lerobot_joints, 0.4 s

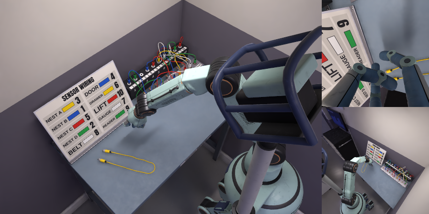R joints -28 26 105 -34 24 -80, 520 234 121, 41 2 -91, -66 69 -28, 26, tips 0 28 102, 15 8 147, -14 9 146. Torso joints 287. Base. Camera -89 673 1240, 41 -43 -80, -72 -70 0
{"j1.pos": -28.1, "j2.pos": 26.2, "j3.pos": 104.8, "j4.pos": -34.0, "j5.pos": 23.9, "j6.pos": -80.1, "grip.pos": 18, "thumb_x.pos": 0.0, "thumb_y.pos": 28.4, "thumb_z.pos": 102.2, "index_x.pos": 15.3, "index_y.pos": 8.3, "index_z.pos": 146.8, "middle_x.pos": -14.4, "middle_y.pos": 8.7, "middle_z.pos": 146.4, "t1.pos": 286.8, "forward.pos": 0.0, "left.pos": 0.0, "turn_left.pos": 0.0}

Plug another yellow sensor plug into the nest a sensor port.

{"j1.pos": -36.4, "j2.pos": 28.9, "j3.pos": 108.1, "j4.pos": -66.3, "j5.pos": 22.0, "j6.pos": -67.7, "grip.pos": 18, "thumb_x.pos": 0.0, "thumb_y.pos": 28.3, "thumb_z.pos": 102.3, "index_x.pos": 15.2, "index_y.pos": 8.3, "index_z.pos": 146.8, "middle_x.pos": -14.7, "middle_y.pos": 8.7, "middle_z.pos": 146.5, "t1.pos": 286.8, "forward.pos": 0.0, "left.pos": 0.0, "turn_left.pos": 0.0}
